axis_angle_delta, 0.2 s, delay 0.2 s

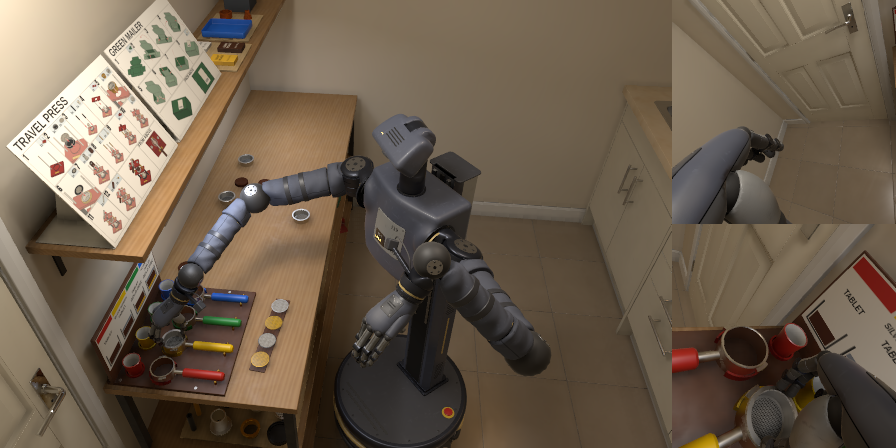R 737 -258 64, 1 0 -100, 100 0 1, 51, tips 15 13 124, 23 80 126, 6 79 125, -10 40 66, -21 39 59. L 420 351 485, 0 0 -100, -100 0 0, 96, tips 15 12 123, 21 -106 124, 4 -106 125, -13 -107 122, -28 -104 102. Base. Camera 879 898 1440, -41 -63 -66, -84 55 -1

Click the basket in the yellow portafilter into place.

right position: -0.1 0.0 -1.7; rotation: 0.08 0.99 -0.15 0.3; gripper: 5.3; thumb: 0.0 0.0 0.0; index: 0.0 0.0 0.0; middle: 0.0 0.2 0.0; ring: 0.0 0.0 0.0; little: 0.1 0.0 0.0
left position: 0.0 0.0 0.0
base: 0.0 0.0 0.0
